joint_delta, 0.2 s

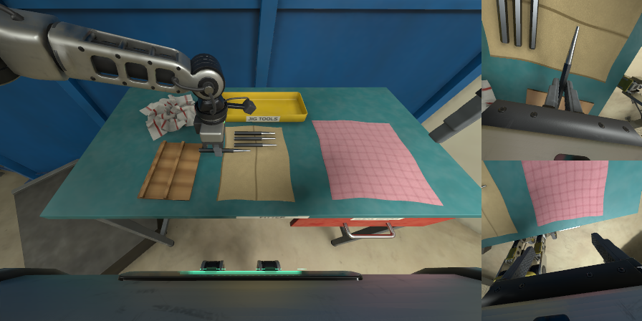R joints 20 114 -5 122 118 -91 27, 293 -380 1114, 0 0 -100, 0 -100 0, 110. L joints 100 24 -110 104 -85 73 -13, 404 63 937, 0 1 -100, -100 1 0, 12. Torso joints 436. Base. Head 0 55. Camera 112 0 1298, 57 0 -82, 0 -100 0

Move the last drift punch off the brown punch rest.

R501500499500500500500500 L480421518401517509485488 B500500500
